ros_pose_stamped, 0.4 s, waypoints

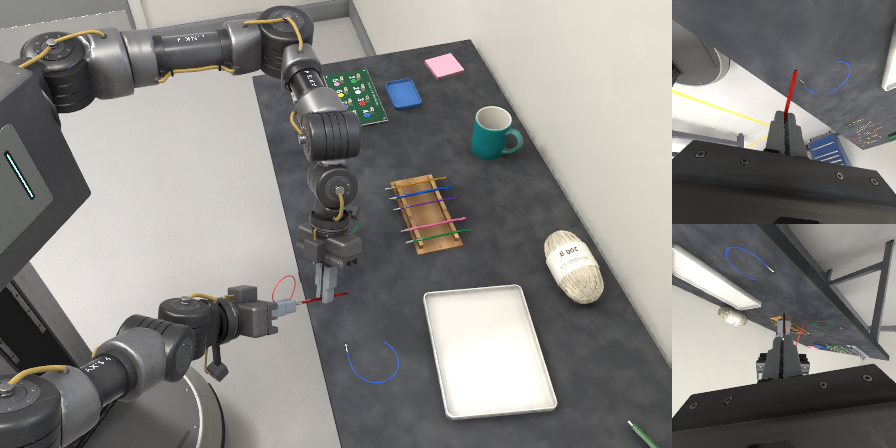R 512 164 152, 35 74 -57, -88 6 -47, 2. L 544 238 103, 14 -49 -86, 93 -22 28, 3. Camera 857 -299 1081, -29 55 -78, 90 44 -3
right_pose: {position: {x: 0.5123, y: 0.1637, z: 0.1517}, orientation: {x: -0.676, y: 0.573, z: 0.121, w: 0.448}}
right_gripper: {position: 0.0021}
left_pose: {position: {x: 0.5444, y: 0.2381, z: 0.1030}, orientation: {x: 0.776, y: 0.572, z: -0.093, w: 0.248}}
left_gripper: {position: 0.0034}

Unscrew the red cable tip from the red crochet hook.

right_pose: {position: {x: 0.5114, y: 0.1624, z: 0.1529}, orientation: {x: -0.854, y: 0.239, z: -0.075, w: 0.457}}
right_gripper: {position: 0.0000}
left_pose: {position: {x: 0.5446, y: 0.2393, z: 0.1025}, orientation: {x: 0.776, y: 0.573, z: -0.092, w: 0.247}}
left_gripper: {position: 0.0002}
